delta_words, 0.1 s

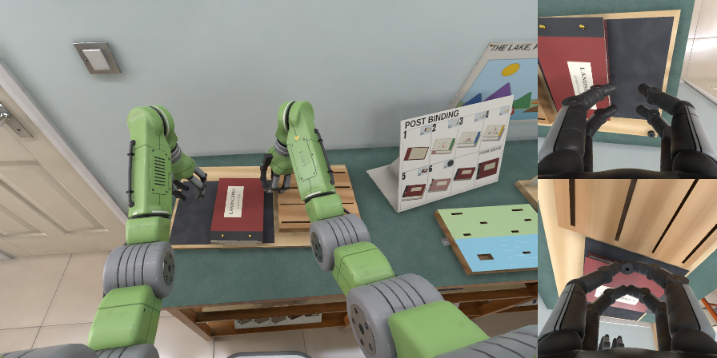R 7 637 490, -24 97 -9, 38 1 -92, 15, tips 19 -15 146, 18 16 146, -18 5 143, -18 -7 143. L -228 614 451, 12 99 0, -99 12 1, 27, tips 18 22 146, 18 -21 147, -18 -21 147, -18 21 147. Base. Camera 728, 0 78 63, 100 0 0

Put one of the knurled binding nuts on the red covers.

R left 10 near 32 tipnear 1 ccw 24 close 15t500511496i500482492m500492496r500508497 L right 0 open 1t500500500i500500500m500500500r500500500 B500500500
